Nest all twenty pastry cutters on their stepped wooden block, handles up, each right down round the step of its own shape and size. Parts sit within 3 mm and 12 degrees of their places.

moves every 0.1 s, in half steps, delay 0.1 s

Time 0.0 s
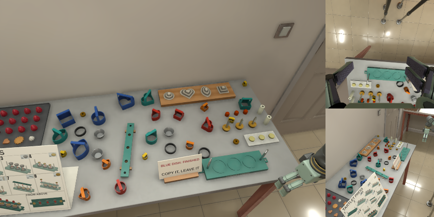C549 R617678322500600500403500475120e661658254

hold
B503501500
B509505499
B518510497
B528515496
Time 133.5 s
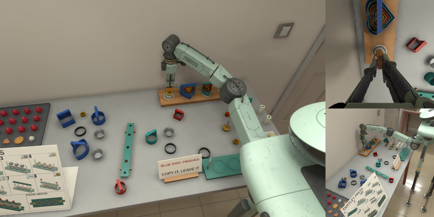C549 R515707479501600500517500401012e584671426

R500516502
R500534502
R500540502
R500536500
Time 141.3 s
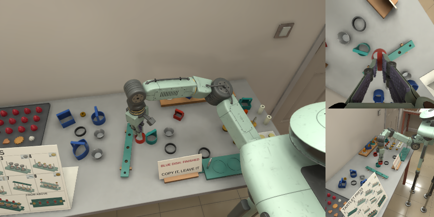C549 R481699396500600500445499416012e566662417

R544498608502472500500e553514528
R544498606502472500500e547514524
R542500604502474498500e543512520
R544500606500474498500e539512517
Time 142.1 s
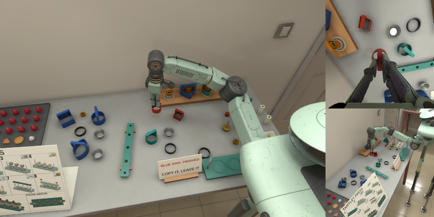C549 R500699441500600500482500402012e584668425

R542500604502474500500e514504504
R542500604502474500500e504504504
R540500603502474500500e498500500
R541502599502474500500
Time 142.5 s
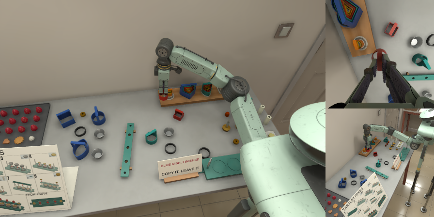C549 R508699463499600500501500400012e585669426

R533506583502476500500
R526510567502480498500
R516514547502486498500
R509516526502492500500
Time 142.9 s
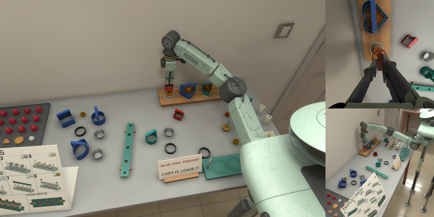C549 R515701478500600500515500401012e582670425

R502512510
hold
hold
hold
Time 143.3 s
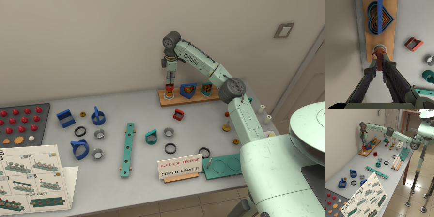C549 R515702479500600500517500401012e582670426

R500514500
R500530500
R498540500
R498540500
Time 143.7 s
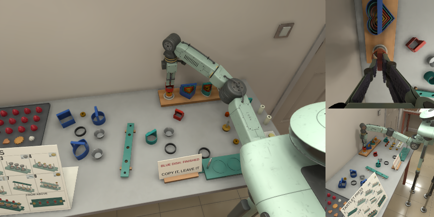C549 R515707479500600501517501401012e584673427

R500538500e514514506
R500532500
R500524500
R500520500
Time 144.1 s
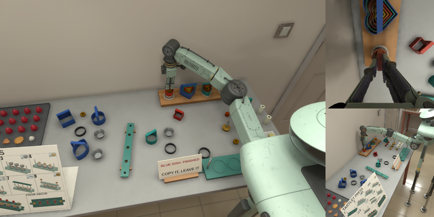C549 R515714479500600501517501401012e586676428

R500514500
R500508500
hold
hold
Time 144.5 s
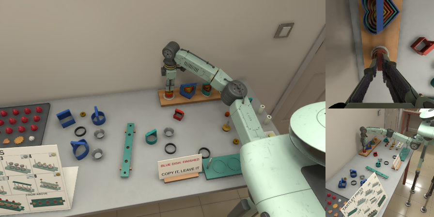C549 R515716479500600501517501401012e587677429

hold
R500500500500500500510
hold
hold
hold
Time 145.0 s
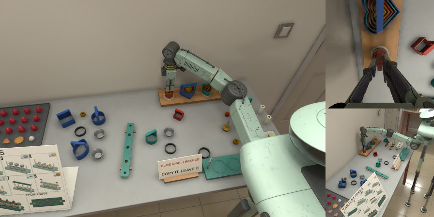C549 R515716479500600501517501401022e587677429

hold
hold
R502486498500500500508
R502472496
R507464484500508500500
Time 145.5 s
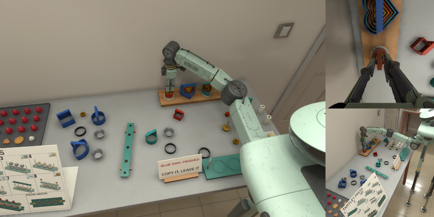C549 R515713479500600500517501401029e587676428

R511466468500518500500
R520474451500528500500
R522484439500534500500e560478500
R524498435498536500500e562470496
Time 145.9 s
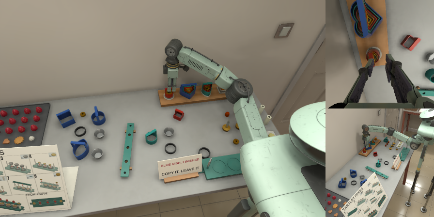C549 R518708469500600501499501400030e595673429

R526506433498536500500e560480496
R526514431498536500500e556494498
R524516433498536500500e550498498
R522518437498536500500e544500498
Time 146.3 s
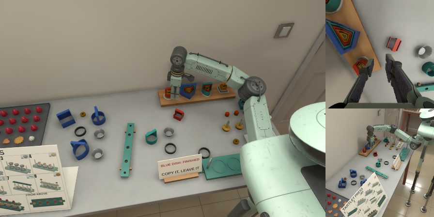C549 R524710455500600501473501404030e608670428

R522520441496534500500e540502497
R518522453496528500500
R513524466498522500500
R507522480498516500500
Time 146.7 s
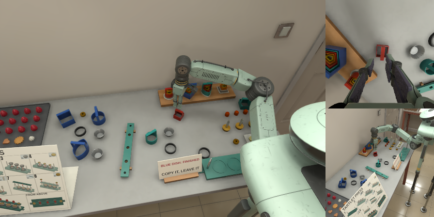C549 R528714445500600501453500411030e615671428

R502516490498510500500
R500508496
R500504498500502500500
hold
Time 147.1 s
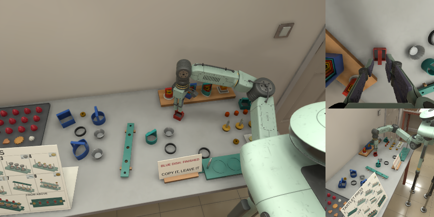C549 R528717444500600500449500414030e616672428

hold
R500512502500500500492
R500526502
R500532500
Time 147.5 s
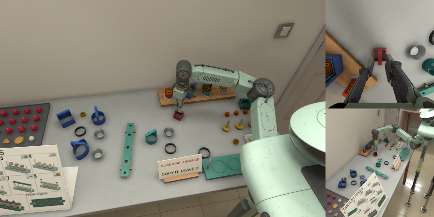C549 R528719444500600500449500414023e616673428

R500528500500502500500
R500520500
R500514500500500500488
R500506500500498500500e502496498
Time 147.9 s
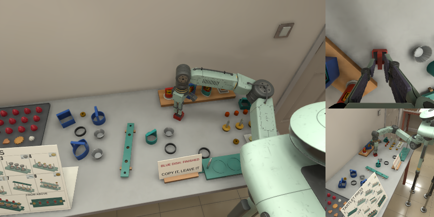C549 R528724444500600500448500414019e616676429

R500502500500496500500
R502498500500496500500
R500500500
R500500500
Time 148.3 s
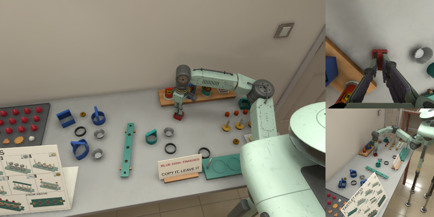C549 R528724444500600500450500413012e616675428

hold
R500498500
R500486500
R500470500
R500446500
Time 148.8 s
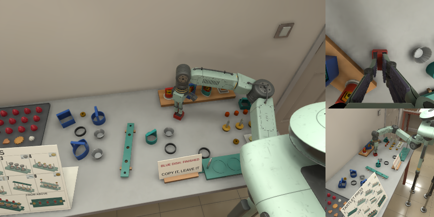C549 R528721444500600500450500413012e616674428

R502428502
R512412506500494500500e496456488
R524406515500488500500e505454484
R545416532500484500500e519466485
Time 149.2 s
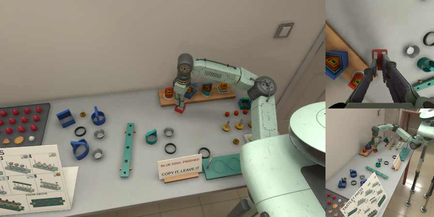C549 R530704445500600500454500411012e616666426

R564436546500480500500e530486489
R580464557500478500500e544498490
R584486559500476500500e548508492
R588496561500476498500e548508490
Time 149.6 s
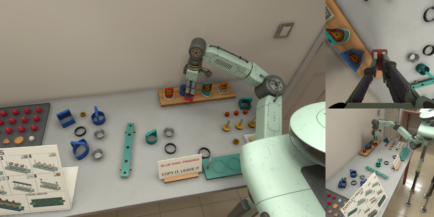C549 R546695456499600500469500405012e624665424

R588498561500478498500e549490480
R588500561500478500500e545488480
R588498561502478500500e539498485
R590498563502478500500e532508491
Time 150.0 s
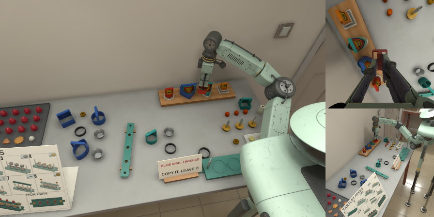C549 R564694469499600500485500401012e634664420

R588500561500478500500e526510493
R590498563500476498500e518508495
R588500561502476498500e514506496
R586506561502478500500e512508498
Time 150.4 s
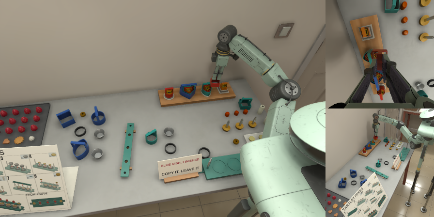C549 R583694483500600500501500400012e638666419

R578512555500480500500e506510500
R566524546500482498500e506514500
R547532532502484498500
R523530517502490500500
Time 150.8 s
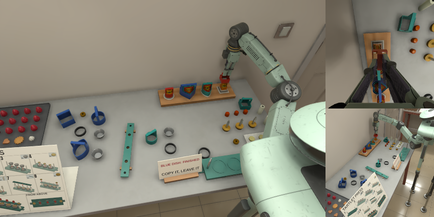C549 R597698492500600499514499401012e640669420

R510524508502494500500
R500514502
hold
R500500500
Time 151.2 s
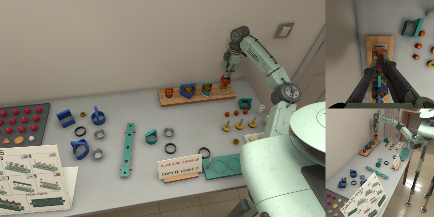C549 R598702493499600500517500401012e641671420

hold
R500502500
R500516500e504494498
R500530500e510492492
R500538500e512500494
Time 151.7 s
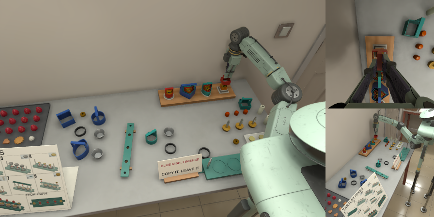C549 R598705493500600500517500401012e642670419

R500540500
R500538500
R500532500
R500524500
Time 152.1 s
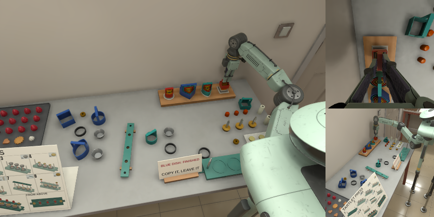C549 R598713493500600500517500401012e644674419

R500520500
R500514500
R500508500
hold
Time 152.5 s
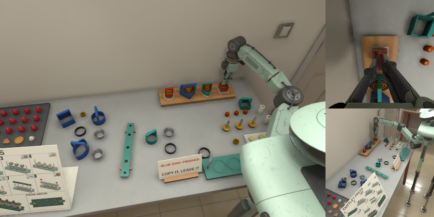C549 R598716493500600500517500401012e645675419

hold
R500500500500500500510
hold
hold
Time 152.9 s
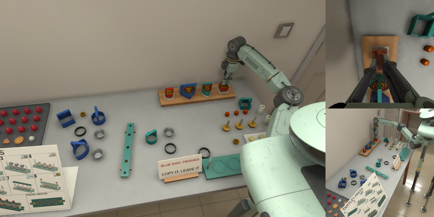C549 R598716493500600500517500401019e645675419

hold
hold
hold
R500486498498500500508
R506470494
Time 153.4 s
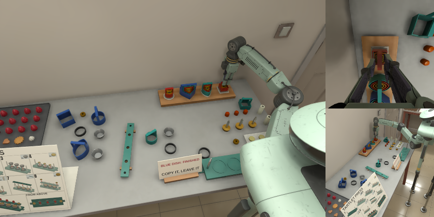C549 R598715493500600500517500401022e645675419

R521458479500504500500
R541460457502508500500e547474464
R562474436500512500500e572480444
R575492425500514500500e584494435
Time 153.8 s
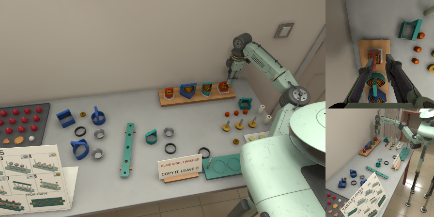C549 R606708485500600500512500401030e653671412

R579508421498514500500e587506427
R575514425498512500500e577506427
R564518434498512500500e561490428
R550520448498510500500e544484437
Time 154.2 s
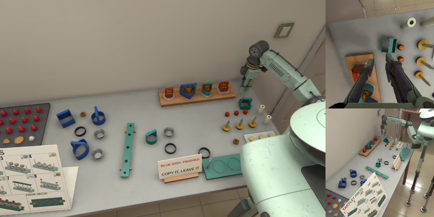C549 R621710470500600501503501400030e670671397

R533522465498508500500e529492457
R517520483
hold
R502504498
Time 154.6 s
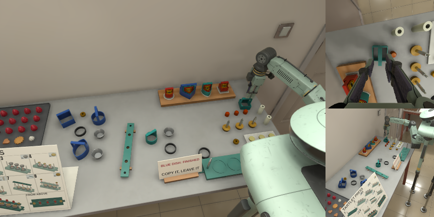C549 R626714465500600500499500400030e674670391

hold
hold
R500514500500500500492
R500526500
R500532500500498500500
